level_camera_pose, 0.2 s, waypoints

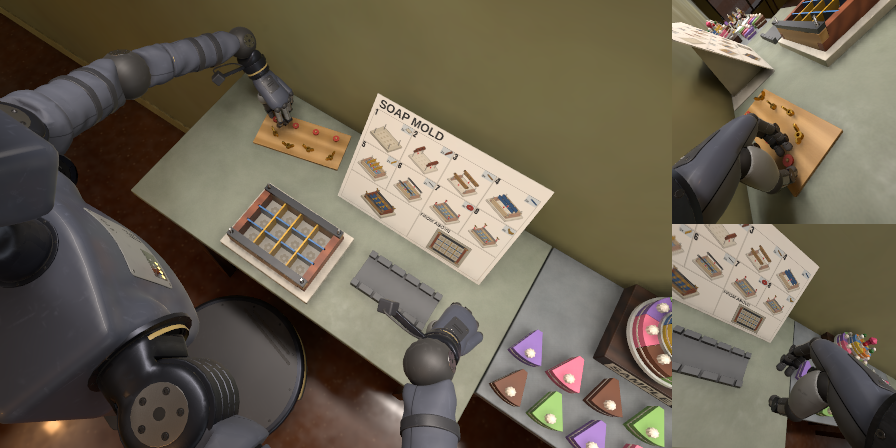R 205 855 131, -1 100 0, 75 1 66, 36, tips 15 21 125, 24 72 126, 6 72 126, -10 40 66, -21 39 59. L -161 1030 737, 0 100 0, -73 0 68, 21, tips 15 -29 124, 24 -65 125, 6 -65 126, -10 -40 66, -21 -39 59. Base. Camera 1054, 1 93 38, 100 -1 0
R551714283499600500575501566036t500500500i500500500m500500500r500500500l500500500 L460757434500600500427500568021t500500500i500500500m500500500r500500500l500500500 B500500500

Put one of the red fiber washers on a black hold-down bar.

R551714283499600500575501566035r500499499l500500499 L460757434500600500426500567010t500495500i500506500m500509500r500499500l500499500 B499500500
